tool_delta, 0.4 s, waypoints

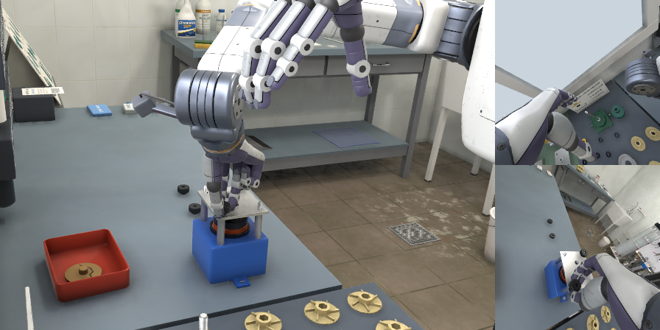R -16 367 724, -1 100 0, 32 0 95, 16, tips 13 31 124, 24 63 125, 6 62 125, -10 41 57, -22 41 51. L 64 114 475, 0 100 0, 92 0 40, 96, tips 15 12 123, 21 -106 124, 4 -106 125, -13 -107 122, -28 -104 102. Base. Camera 505, 2 38 92, 100 -6 0

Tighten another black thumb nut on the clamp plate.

R503501499500500608485t504520493i498492497m500489495r499501499l500500499 L500500500 B500500500
